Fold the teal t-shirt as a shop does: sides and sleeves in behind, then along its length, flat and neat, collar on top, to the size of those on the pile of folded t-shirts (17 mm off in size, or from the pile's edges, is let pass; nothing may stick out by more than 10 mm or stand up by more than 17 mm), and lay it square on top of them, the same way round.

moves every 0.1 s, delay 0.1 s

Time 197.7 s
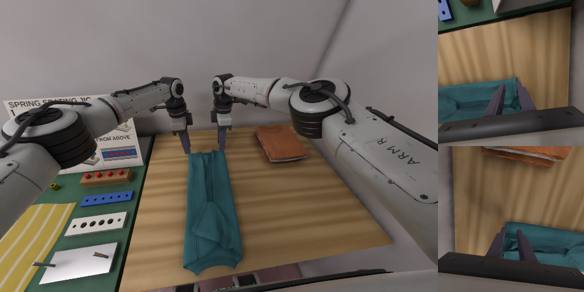C546 R497621365497600491514492401032e536542307 L462621360505600492487509599029e436546295 E493546

R502501504 L500500506
hold
hold
hold
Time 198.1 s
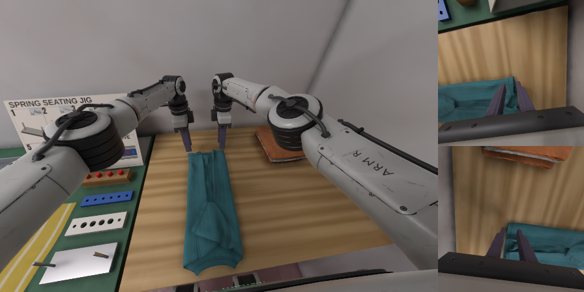C546 R497622367498600491514491401032e531545306 L462621361505600492487509599029e440546295 E493546

hold
hold
R500502501 L500502500
R500509500e502508501 L500509500e502508500
R500517500e504514502 L500518500e502516500
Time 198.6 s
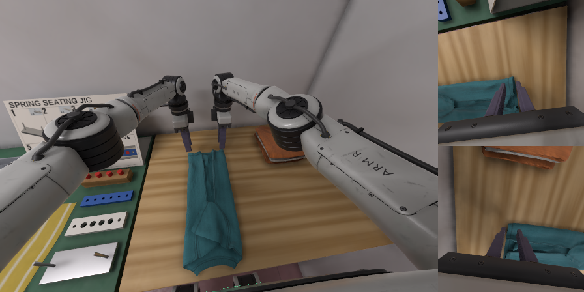C546 R498622367498600491514491401032e531546306 L462622362505600492487509599029e441547295 E493546

R500521501e501520500 L500522500e502521500
R499519500e499520500 L500519500e501520500
R500515499e501515501 L500514500e500516500
R500507500e502507501 L500507500e499508500
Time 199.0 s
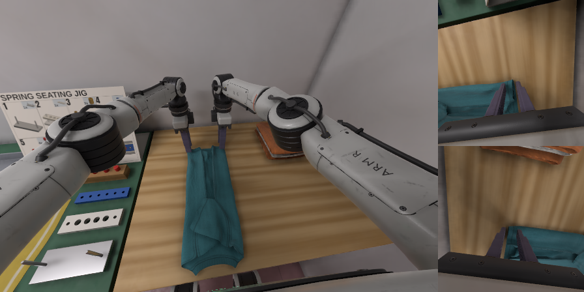C546 R497622367498600491514491401032e531546306 L462622362505600492487509599029e441547294 E493546

hold
hold
L500500500
hold
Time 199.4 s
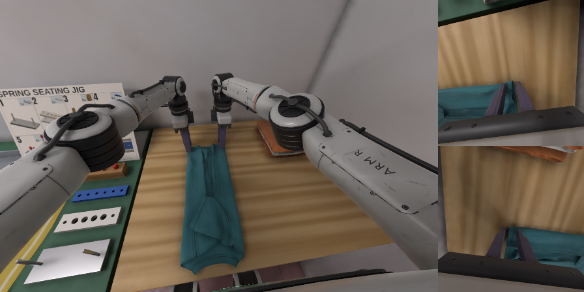C546 R497622367498600491514491401032e531545306 L462622362505600492487509599029e440546295 E493546

R500500500
R500500500
R500503501 L500504500
R500507501 L500507500
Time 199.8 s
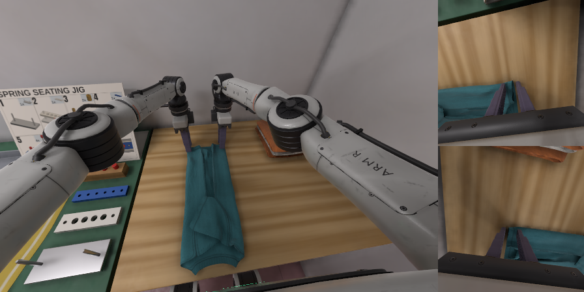C546 R498622367498600491514491401032e530546305 L462622362505600492487509599029e441547294 E493546

R500507500 L500507500
R500505500500501500494 L500504500500500501497
R500502499 L501502499
R500501498499500500500 L501502499499500500500
